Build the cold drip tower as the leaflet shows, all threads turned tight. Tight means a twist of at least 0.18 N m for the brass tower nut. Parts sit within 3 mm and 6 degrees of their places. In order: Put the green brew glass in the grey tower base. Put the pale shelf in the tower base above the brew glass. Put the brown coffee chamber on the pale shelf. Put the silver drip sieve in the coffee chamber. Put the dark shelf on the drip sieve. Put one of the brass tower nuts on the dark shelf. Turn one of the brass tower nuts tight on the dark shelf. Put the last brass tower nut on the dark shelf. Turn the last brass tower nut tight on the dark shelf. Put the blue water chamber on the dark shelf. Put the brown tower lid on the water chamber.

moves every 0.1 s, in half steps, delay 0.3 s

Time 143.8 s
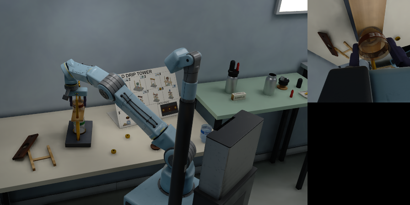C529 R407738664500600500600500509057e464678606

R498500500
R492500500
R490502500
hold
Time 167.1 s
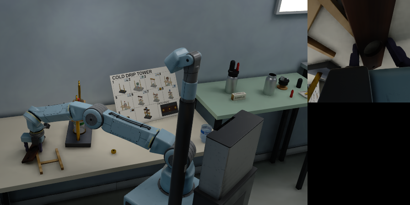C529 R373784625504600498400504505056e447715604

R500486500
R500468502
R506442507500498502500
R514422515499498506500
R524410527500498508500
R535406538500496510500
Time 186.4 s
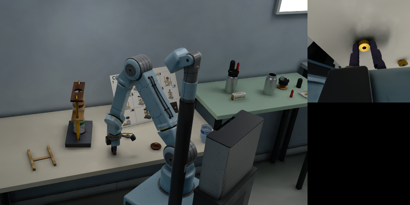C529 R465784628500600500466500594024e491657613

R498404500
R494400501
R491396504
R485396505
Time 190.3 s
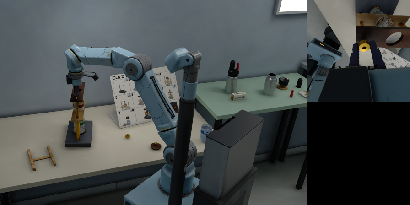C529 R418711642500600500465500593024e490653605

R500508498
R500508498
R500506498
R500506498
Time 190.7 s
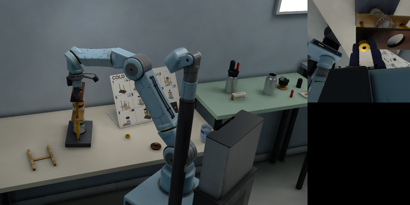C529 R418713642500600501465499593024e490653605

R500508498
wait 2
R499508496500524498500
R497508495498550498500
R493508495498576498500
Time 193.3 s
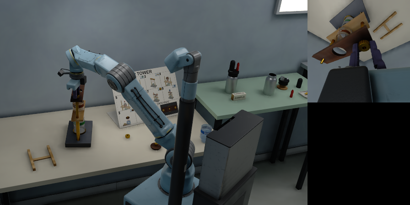C529 R418714648499600500470500405024e474659589

R506506489500574500500
R504504491500542498500
R503504493500516498500
hold
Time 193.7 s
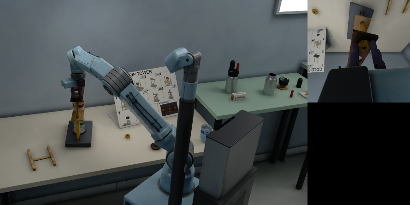C529 R420714647499600501410500457024e470661582

hold
R500500500500500500500
hold
hold
hold
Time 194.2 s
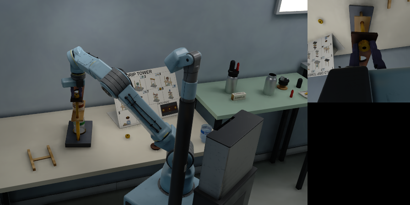C529 R420715646499600501407500464024e469661581

R500500500500500500510
hold
hold
hold
R500500500500496500500
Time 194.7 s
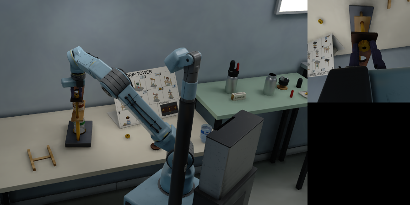C529 R420715646499600501407500464030e469661581

R502500502500476498500
R503500505500452498500
R498500509498422498500
R492500510498400498500
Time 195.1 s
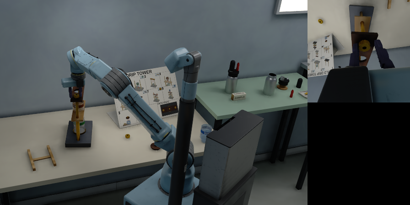C529 R420715646500600501408500460034e470661582

R488502511500392500500
R487500507500390500500
R484500503500390498500
R484502499498388498500
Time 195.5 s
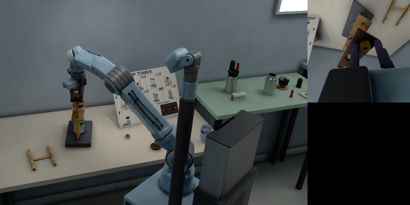C529 R419715648500600500441500419034e473659586

R485502497498388500500
R487500495500390500500
R488500490500388498500
R489500488500388498500
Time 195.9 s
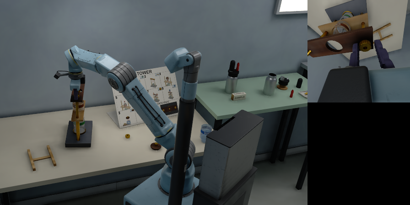C529 R416715648500600500521500402034e475659593

R493500487498390500500
R497500484498390500500
R501500485500390498500
R503500485500390498500
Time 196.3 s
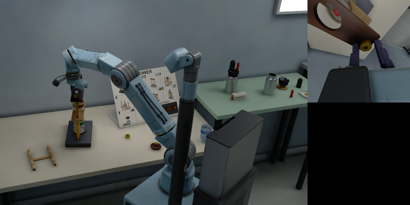C529 R413715646499600500592501460034e479658598

R505500485500390500500
R507500486500390500500
R510500488500388498500
R513502493500390498500
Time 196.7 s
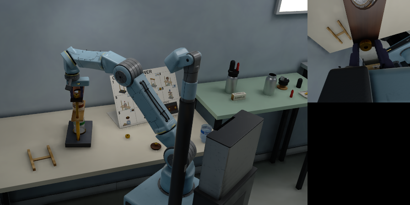C529 R414715643500600499591500541034e483656600

R515500495500394500500
R516498497498394500500
R515500501498394498500
R513502505500396500500
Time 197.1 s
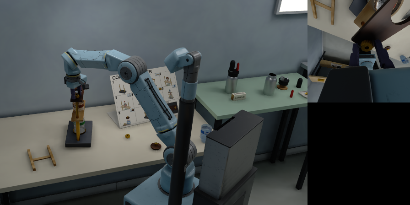C529 R416715641501600500530500596034e487654603

R513500505500396500500
R512498508500396500500
R506500511500410500500
R500500510500432500466
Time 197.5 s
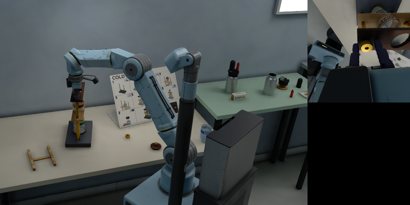C529 R419715641501600500460501592034e491653605

R497500507500458500500
hold
R502500500
hold
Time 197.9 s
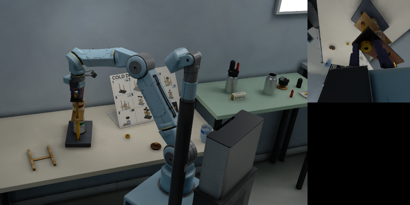C529 R420714643501600501410500544027e493653609

hold
R501500496498524500500
R499500494498550500500
R496500493500578500500
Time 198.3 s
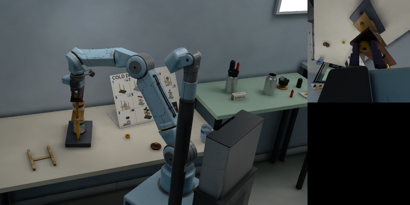C529 R420714643500600501409500541025e493653610

R494500491500598500500
R492500491500606500500
R492500493500608500500
R491500496500608500500
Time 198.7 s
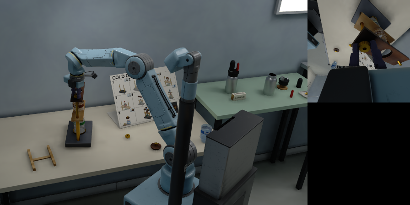C529 R419715643500600500428500569025e492653608

R491500498500610500500
R492500500502610500500
R492500502502610500500
R492500502500610500500
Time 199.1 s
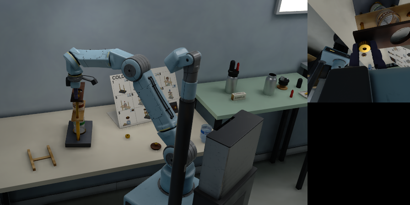C529 R417715642500600499498501600025e488654604

R495500503500612500500
R497500505500614500500
R497500507500614500500
R499500506500614500500
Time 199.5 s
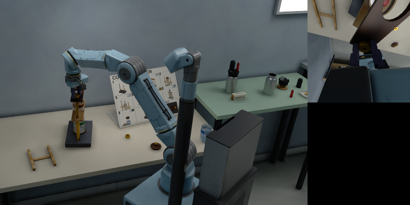C529 R415715643500600500571500571025e484655601

R501500506500614502500
R503500505500616502500
R505500505500614502500
R507500505500616502500
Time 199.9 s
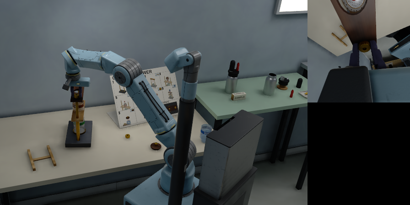C529 R414715646500600500599500484025e479657598

R509500502500614502500
R510500500500614502500
R510500498500614502500
R509500496502614502500
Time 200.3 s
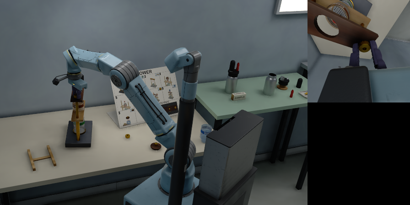C529 R415715648500600500562500421024e477658595

R509498494502614502500
R509498492502614502500
R508498490502612502500
R506498490502598502500
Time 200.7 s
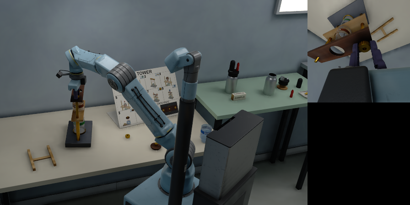C529 R418715648500600500471500404025e474659588

R504498491502576502500
R501498494502546500500e485512479
hold
R500498498
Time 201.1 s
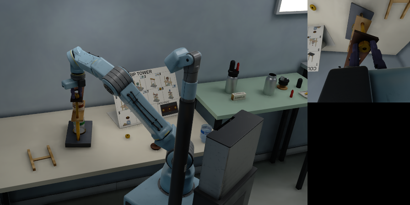C529 R420715647500600500416500445025e471660583

hold
R500498500500502500510
R500498500500502500509
hold
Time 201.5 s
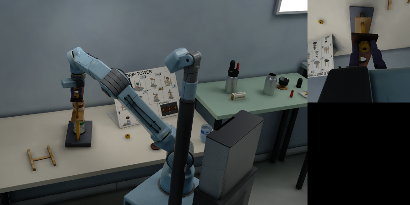C529 R420715646500600500407500463025e469662581

hold
hold
R500500502500484500500
R501500506500462500500
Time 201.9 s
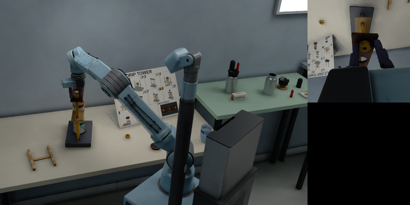C529 R420715646500600500407500464034e469662581

R500500510500434500500
R494500511500408500500
R490500510500394498500
R487500507500392498500
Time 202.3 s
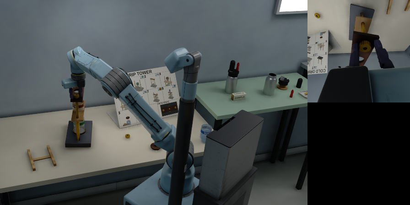C529 R420715647500600500421500439034e471661583

R487500505500390500500
R486500501498390500500
R483500498498390498500
R485500495500388498500
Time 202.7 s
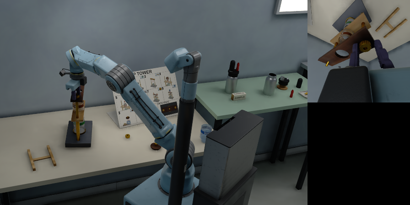C529 R418715649500600501480501402034e474659589

R488500492500388500500
R490500490500390500500
R491500488500390498500
R495500485500390498500
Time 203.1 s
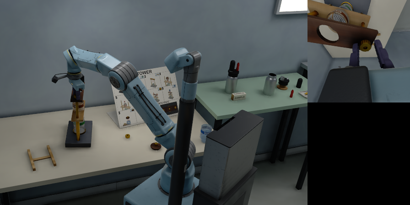C529 R415715648499600500560501420034e476659594

R499502484500390498500
R501500485500390498500
R503500485498390498500
R507500486498390500500
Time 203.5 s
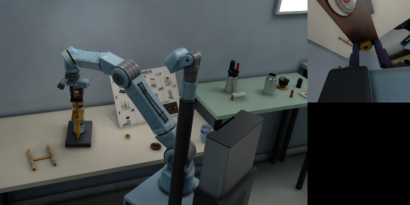C529 R413715645499600500600500491034e479658598

R510500490500390500500
R512500491500390500500
R513500493500392498500
R515500495500392498500
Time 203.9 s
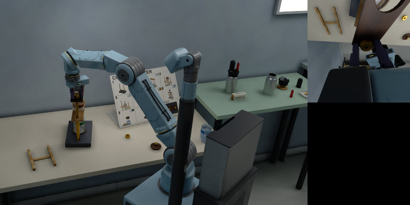C529 R414715642500600499572501569034e483656600

R514502499500396500500
R515500503498396500500
R513498505498394500500
R512500508500396500500
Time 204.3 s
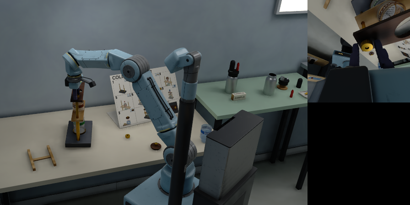C529 R418715641501600500489500599034e489653604

R510500508500404500500
R504500509500422500500
R500500508500446500466
R499500504500474500500
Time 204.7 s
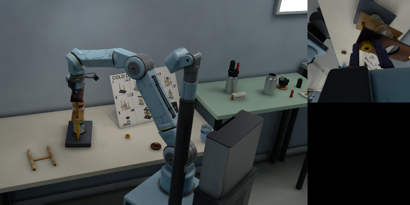C529 R420715642501600500422500563034e493652608

hold
hold
hold
hold
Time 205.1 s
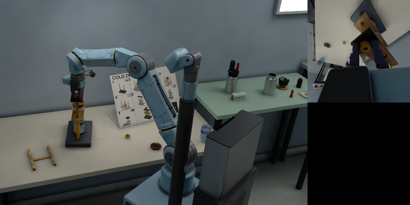C529 R420715643500600501409500542026e493653609

hold
hold
R501500496500524498500
R499500494500552498500
R496500493500578500500
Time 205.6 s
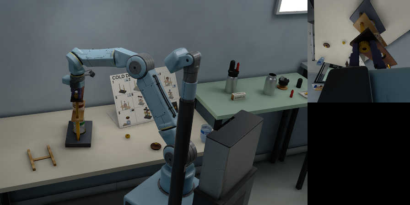C529 R420715643500600501409500542024e493653609

R496500491500598500500
R492500491500608500500
R492500493500610500500
R491500496500608500500
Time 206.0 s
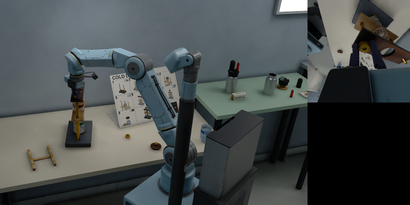C529 R419715642501600500443500582024e491653607

R491500498500610500500
R492500500502612500500
R492500502502612500500
R493500504500614500500
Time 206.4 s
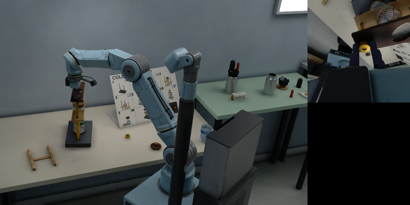C529 R416715642500600499520501598024e487654603

R495500505500616500500
R497500505500614500500
R497500507500612500500
R499500506500616502500
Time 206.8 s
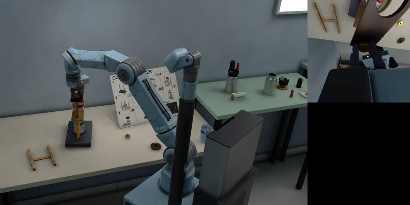C529 R414715644500600499586500551024e483656600

R502500508500614502500
R504500507500614502500
R505500505500612502500
R507500505500614502500
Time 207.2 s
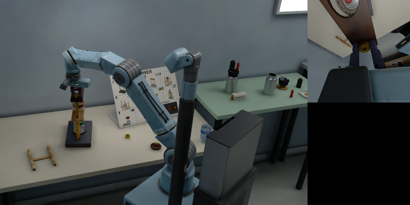C529 R414715646500600500598500479024e480657598

R509500502500614502500
R511500502502616502500
R510498500502614502500
R510498498502612502500
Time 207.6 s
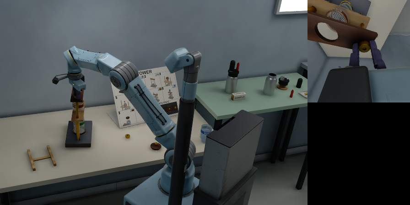C529 R416715648500600500550500414024e477658595

R509498496502614502500
R509498494502614502500
R509498492502610502500
R507498492502594500500
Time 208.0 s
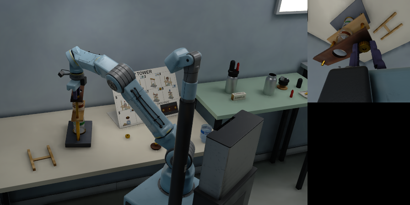C529 R418715648500600500467500405024e474659589

R505498493502572500500e478514472
R501498496502542500500
R502498500502516500500
hold
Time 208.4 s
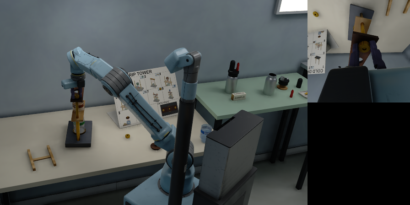C529 R420715646500600500411500454024e470661583

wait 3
R502496502
hold
hold
R502496502502500500510
hold
hold
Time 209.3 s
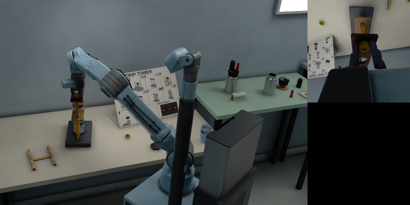C529 R420715646500600500406500465024e468662580

hold
R500500500500492500500
R501500504500472500500
R502502510498446498500
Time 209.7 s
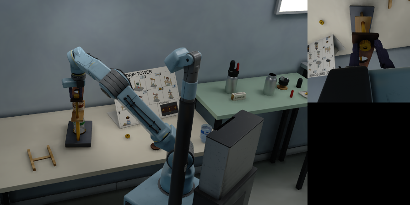C529 R420715646500600501406500465034e469662580

R496502511498418498500
R490500510500398500500
R487498507500390500500
R487500505500390498500
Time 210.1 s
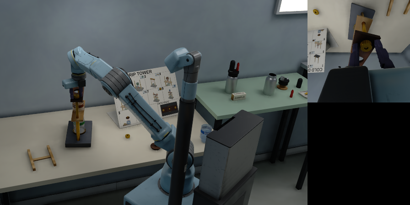C529 R420715648500600500421500439034e470661582

R484500503500390498500
R484500499498392498500
R485502497498390498500
R487502495498390500500
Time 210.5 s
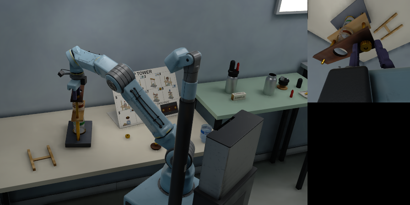C529 R417715649500600501501501400034e474659591

R487500488498388500500
R491500488500388500500
R493500485500388500500
R497500486500390498500
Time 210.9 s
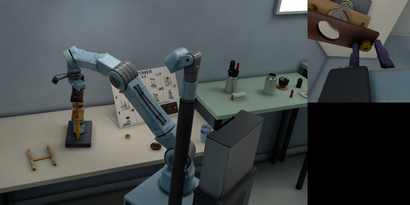C529 R414715648499600500575500434034e477659596

R499500486500390498500
R503500485500390498500
R505500485500390500500
R507500486498390500500
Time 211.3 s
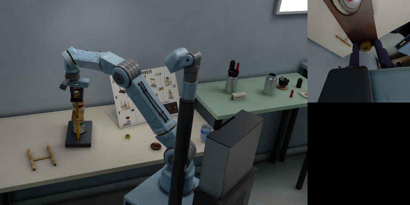C529 R413715644500600499599500513034e480657599

R512500489500390498500
R513500493500392498500
R515500495500392500500
R516500499500394500500
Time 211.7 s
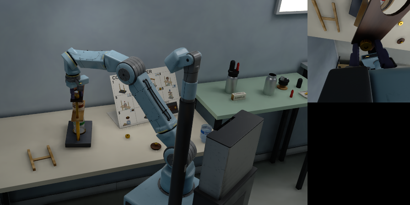C529 R415715642500600499565501576034e484655601

R514500499500394500500
R513500503498394498500
R514500507498394498500
R512500510500396500500
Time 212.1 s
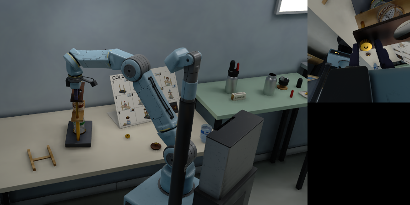C529 R418715641501600500489500599034e489653603

R506500509500414500500
R500500508500436500466
R497500507500464500500
R500498502500488500500
